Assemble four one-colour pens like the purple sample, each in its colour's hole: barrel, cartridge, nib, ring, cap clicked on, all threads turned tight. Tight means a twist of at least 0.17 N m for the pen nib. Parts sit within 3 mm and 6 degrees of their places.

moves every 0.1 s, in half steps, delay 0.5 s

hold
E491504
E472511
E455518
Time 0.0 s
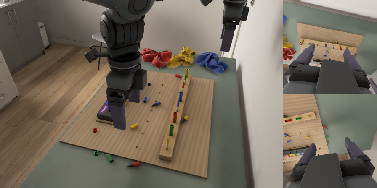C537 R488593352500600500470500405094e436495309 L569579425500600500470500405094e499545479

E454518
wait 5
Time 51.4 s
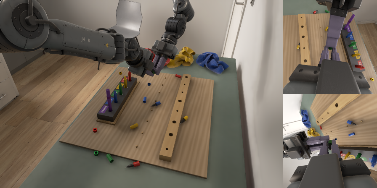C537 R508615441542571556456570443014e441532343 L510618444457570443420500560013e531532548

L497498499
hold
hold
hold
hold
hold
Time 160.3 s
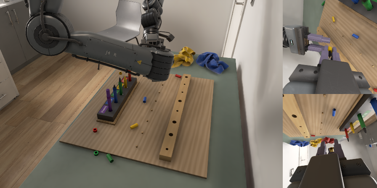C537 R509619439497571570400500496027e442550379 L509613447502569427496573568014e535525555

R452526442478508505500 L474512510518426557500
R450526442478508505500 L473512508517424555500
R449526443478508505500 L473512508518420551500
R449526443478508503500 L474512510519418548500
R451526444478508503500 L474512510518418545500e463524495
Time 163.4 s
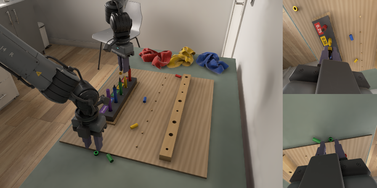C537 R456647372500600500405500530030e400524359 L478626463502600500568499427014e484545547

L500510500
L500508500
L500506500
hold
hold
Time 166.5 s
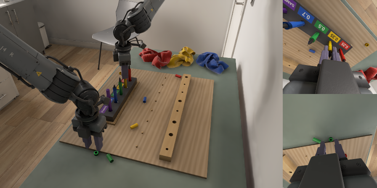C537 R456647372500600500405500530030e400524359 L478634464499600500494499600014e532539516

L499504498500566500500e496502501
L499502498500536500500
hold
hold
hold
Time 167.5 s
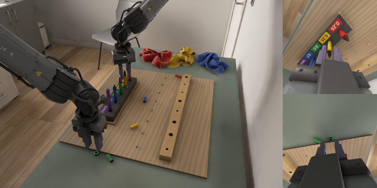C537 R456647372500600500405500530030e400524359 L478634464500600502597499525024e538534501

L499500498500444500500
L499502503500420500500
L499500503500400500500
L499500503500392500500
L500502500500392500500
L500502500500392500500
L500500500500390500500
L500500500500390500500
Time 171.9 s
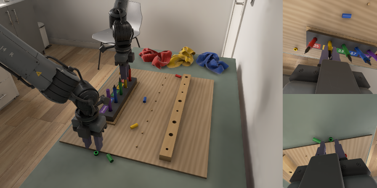C537 R456647372500600500405500530030e400524359 L477635464500600500465500406014e483545546

L499500498498610501500
L499500498500612500500
L499500496500612500500
L499500496500610500500
L499500496500610500500
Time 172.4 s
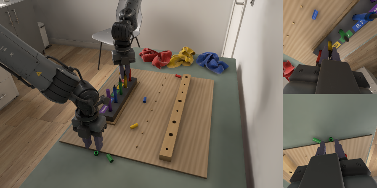C537 R456647372500600500405500530030e400524359 L478635464500600501401500486014e499546544

L499500496501610502500
L499500498499610503500
L497500499498610501500
L497500499500610500500e558478423
L497500499500610500500
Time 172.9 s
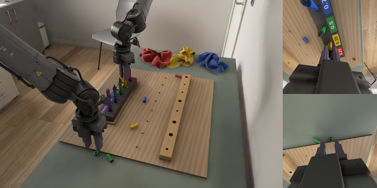C537 R456647372500600500405500530030e400524359 L478635464501600500441500581014e514545536

L497500499501610502500
L497500499501606502510
L498500501501588502500e522478449
L498500501500564500500e505494488
L498500501500534500500
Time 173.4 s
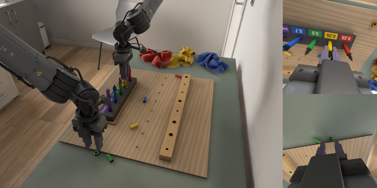C537 R456647372500600500405500530030e400524359 L478635464501600500543500590014e530541518

hold
L501500497500502500500
hold
hold
hold
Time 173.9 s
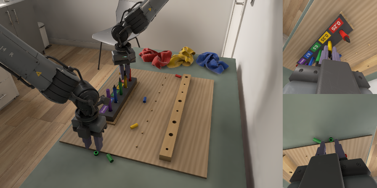C537 R456647372500600500405500530030e400524359 L478635464500600500597500523014e538535503

L500500500500474500500
L500500500500444500500
L498500501500418500500
L498500501500400500500
L500500500500392500500
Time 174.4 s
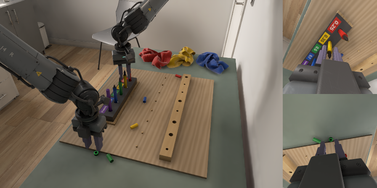C537 R456647372500600500405500530030e400524359 L478635464500600500598500518024e538535503

L500500500498392501500
L500500500498392501500
L500500500500392500500
L500500500500392500500
L500500500499392498500
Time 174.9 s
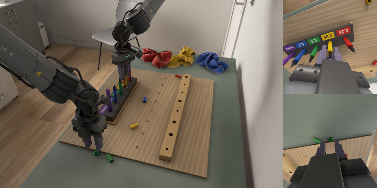C537 R456647372500600500405500530030e400524359 L477635464500600500564500577024e532540515

L500500500499392498500
L499500498500392500500
L499498498500392500500
L500500500499392498500
L500500500499392498500
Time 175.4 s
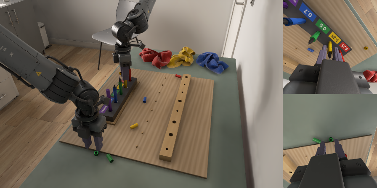C537 R456647372500600500405500530030e400524359 L478635464500600500464500593024e517544534

L501500497500392500500
L499500498500392500500
L500500500499392498500
L500500500499392498500
L500500500499392498500
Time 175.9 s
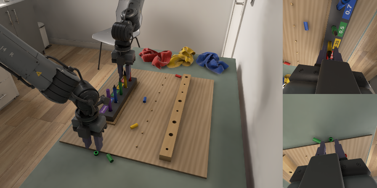C537 R456647372500600500405500530030e400524359 L478635464500600500401500514024e501546544

L499500498499392498500
L501500497500392500500
L500500500500392500500e437496486
L500500500499396498476
L502500499499414498500
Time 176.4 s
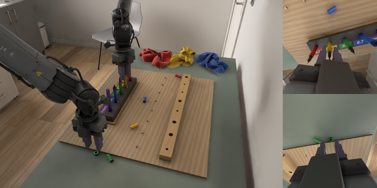C537 R456647372500600500405500530030e400524359 L478635464500600500439500421024e485545546

L500500500500436500500
L501500502502466499500
L500500500502490499500
hold
hold
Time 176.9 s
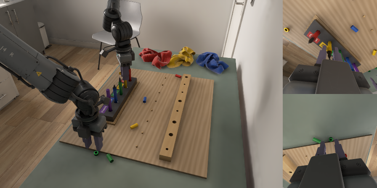C537 R456647372500600500405500530030e400524359 L478635463500600500536500407024e468544543

hold
hold
L501500502500526500500
L500500500500556500500
L500500500500582500500e562508523
L500500500500602500500
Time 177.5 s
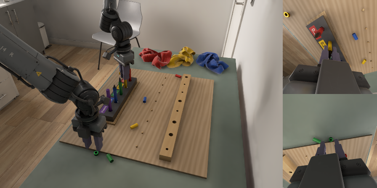C537 R456647372500600500405500530030e400524359 L478635463500600500556500417014e461543540

L502500499500610500500
L502500499500610500500
L502500499500610500500
L502500499500612500500
L502500499500612500500
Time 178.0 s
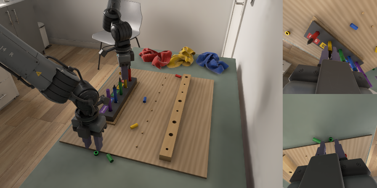C537 R456647372500600500405500530030e400524359 L477635464500600500510500400014e470545543

L501500497500610500500
L501500497500610500500
L499500498500610500500e560500483
L499500498500610500500
L501500497500610500500
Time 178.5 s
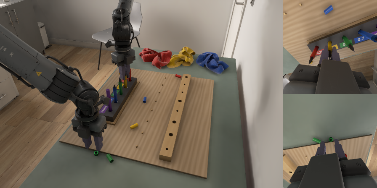C537 R456647372500600500405500530030e400524359 L477635464500600500417500444014e487546546

L499500498498610501500
L499500498500610500500
L499500496500610500500
L499500496501610502500
L499500498500610500500
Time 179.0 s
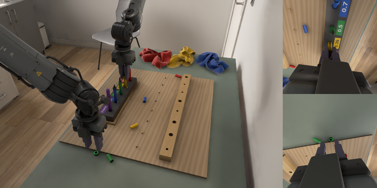C537 R456647372500600500405500530030e400524359 L478635464500600500411500545014e503546543

L499500498498610501500
L499500498501610502500
L497500499500610500500
L497500499500610500500
L497500499501606502510
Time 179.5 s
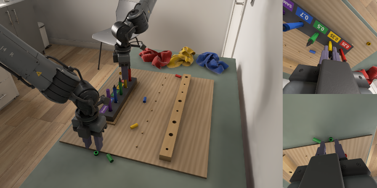C537 R456647372500600500405500530030e400524359 L478635464500600500497500600014e518544532

L500500500501588502500
L500500500500566500500
L498500501500536500500e507492481
hold
hold
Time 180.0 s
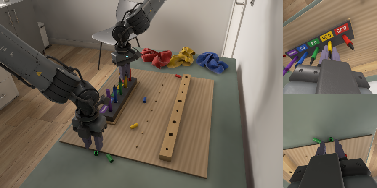C537 R456647372500600500405500530030e400524359 L478635464500600500586500550014e533539513

hold
hold
hold
L500500500500474500500
L499500498500446500500
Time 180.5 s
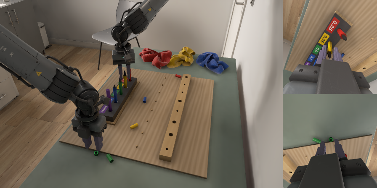C537 R456647372500600500405500530030e400524359 L478635464500600500599500511024e538535503

L501500502500422500500
L500500500500402500500
L500500500500394500500
L500500500500394500500
L500500500499394498500
L500500500499392498500
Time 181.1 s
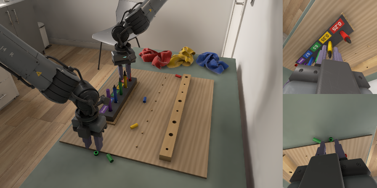C537 R456647372500600500405500530030e400524359 L477635463500600500592500539024e536537508

L500500500498392501500
L500500500498394501500
L500500500499394498500
L499500498499394498500
L499500498500394500500
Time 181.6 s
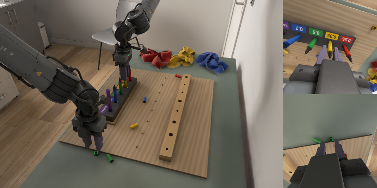C537 R456647372500600500405500530030e400524359 L477635463500600500515500599024e523543527

L500500500500394500500
L500498500500394500500
L501498497499394498500
L500500500499396498500
L500500500499394498500
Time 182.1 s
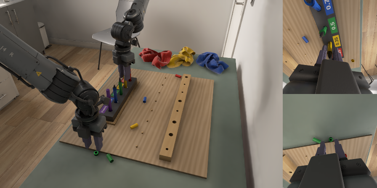C537 R456647372500600500405500530030e400524359 L478635463500600500422500562024e508545540

L499500498500394500500
L499500498500394500500
L500500500499394498500
L500500500499394498500e450498493
L500500500500394500500
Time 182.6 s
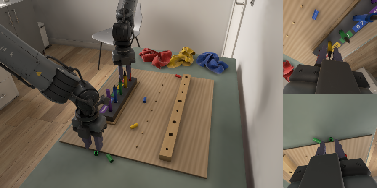C537 R456647372500600500405500530030e400524359 L478635464500600500406500465024e493546546

L502500499500398500476
L500500500499414498500
L500500500501438497500
L501500502502468499500
L500500500500490500500
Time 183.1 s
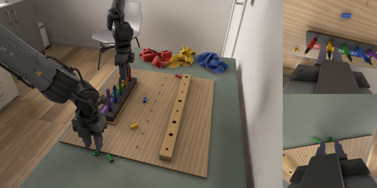C537 R456647372500600500405500530030e400524359 L478635464500600500483500401024e477545545

hold
hold
hold
hold
R497512499 L500500500500526500500
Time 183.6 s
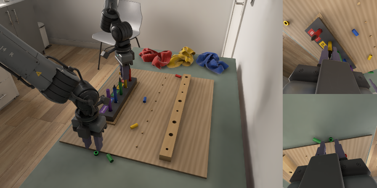C537 R456647372500600500405500530030e400524359 L478635464500600500542500409015e463544541

R496526499 L500500500500554500500
R496532501 L502500499500580500500e558508519
R498534501 L501500497500598500500
R500532500499500498500 L502500499500606500500
R500526500499500498469 L500500500500608500500
R500518500 L499500498500608500500
R500512500 L501500497500608500500
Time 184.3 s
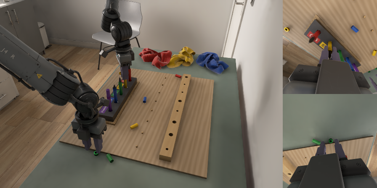C537 R455650371500600500405500530030e401525360 L477635464500600500523500403014e467544543

L499500498501606502500
L499500498501606502500
R501500497 L499500498498608501500e558500490
L499500498498608501500
L499500498500606500500
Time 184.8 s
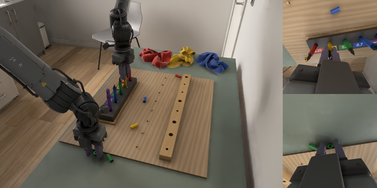C537 R455658372500600500405500530030e404529363 L478635464501600500430501428014e485546546

L499500498500606500500
L499500498501606502500
L499500498501606502500
L499500498500606500500
L499500498500606500500
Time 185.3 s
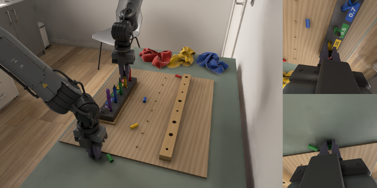C537 R455658372500600500405501530014e404530363 L478635464500600500403500524014e500546544

L499500498500606500500
L499500498501606502500e560484437
L499500498501606502500
L497500499500606500500
L498500501498606501500
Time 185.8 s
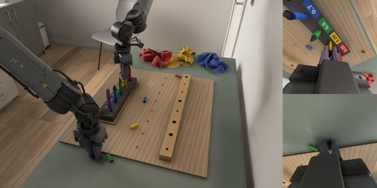C537 R455658371500600500405501530014e404530363 L478635464500600500472500596014e515545535

L500500500500604500500
L499500498500588500500
L499500498501566502500
L500500500501536502500
L500500500500512500500
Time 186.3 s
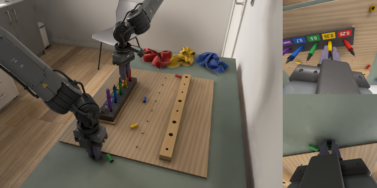C537 R455658371500600500405501530014e404530363 L478635464500600500568500573014e530540518

hold
hold
R500486500 L500500500500474500500
R501472502 L500500500500450500514
R500464506500498500500e486478481 L500500500500450500500
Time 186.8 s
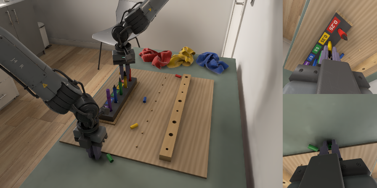C537 R455658371500600500405500530014e404530363 L478635464500600500599500512014e538535503

R502458514 L500500500500460500500
R506450525500494500500 L500500500500476500500
R508446537501492502500
R509444543500492500500
R513444548500490500500 L499498498
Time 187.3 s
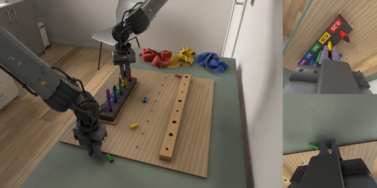C537 R455655372500600500405501530014e403528362 L478635464500600500595500530014e536536507

R513448555500490500500e494490494 L499482498
R514450557500490500500 L500462500
R514452558500488500500 L501446502
R515454560500488500500 L501436502500494500500
R515456562500488500500 L514440506500464500500
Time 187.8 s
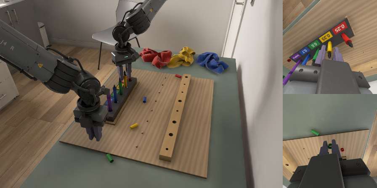C537 R457641379500600500403500525014e398522359 L478635464500600500588500548028e534538511

R516460564500486500500e520514492 L531452511502432499500
R519466567500486500500e535522485 L539474517502414499500
R519470567500486500500 L542494514499408498500
R518474572500486500500 L543502516500406500500
R516478572500486500500 L541504517500404500500
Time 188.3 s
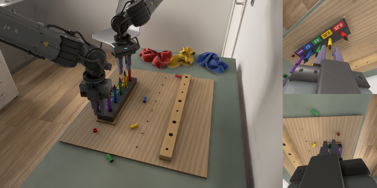C537 R461627395500600499401500514014e396520359 L478624464499600500587501550028e534538515

R516486572500486500500 L541504517500404500500
R515492575501486502500 L541504517500406500500
R516498577501484502500 L543504516502406499500
R515502575500484500500 L542504514500406500500
R515506567500488500500 L540504515500406500500e474496537
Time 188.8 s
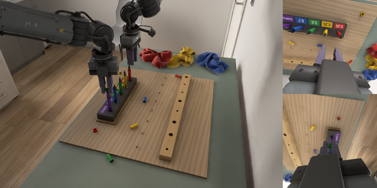C537 R466617414500600499400500501014e407527355 L488617467500600500526501597028e528539532

R513510561502490499500 L541504517500408500500e474496531
R507512550501490502500 L536508514500416500500e473498527
R509512537500492500500 L531510511499428498500e475500520
R505512524 L521512508499450498500e484498516
R502512512500498500500 L512512505500470500500e492498509
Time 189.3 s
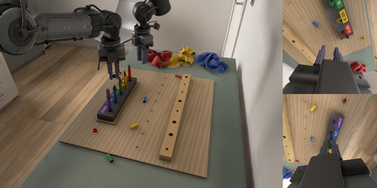C537 R470616434500600499401500486014e431540358 L499618472500600500438500579028e520539545

R499508504 L506508500500486500500
R501502502
hold
hold
R500512500501500497500
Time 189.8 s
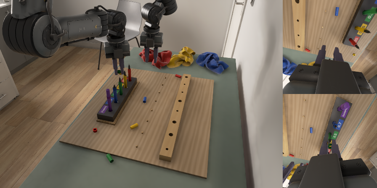C537 R473619447501600499402500479014e437546367 L509621476500600500402500518028e514539552

R502524499
R500532500
R501534502
R500532500
R499526498502500499514
